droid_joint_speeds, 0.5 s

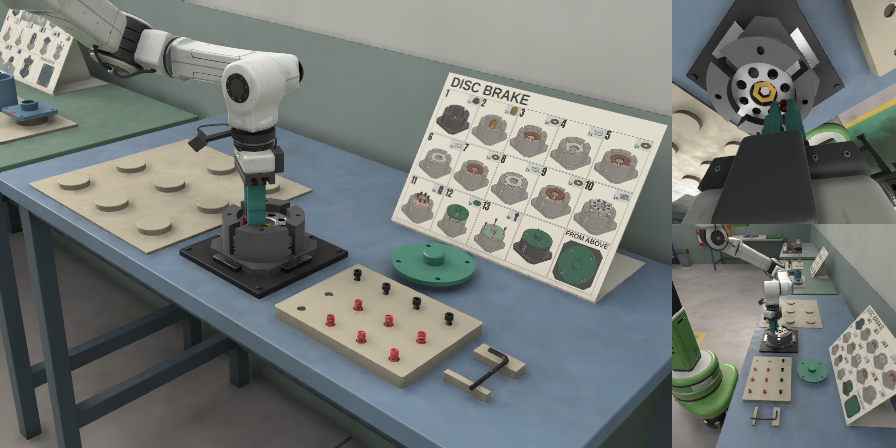R joints -38 60 103 116 -57 -92 -51, 619 -166 86, 0 0 -100, -50 -86 0, 10. Torso joints 566. Base. Camera -156 -1061 641, 66 61 -43, 69 -73 3

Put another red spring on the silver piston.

[0.00, 0.00, 0.00, 0.00, 0.00, 0.00, 0.00, 0.77, 0.000, 0.000, 0.000, 0.000]
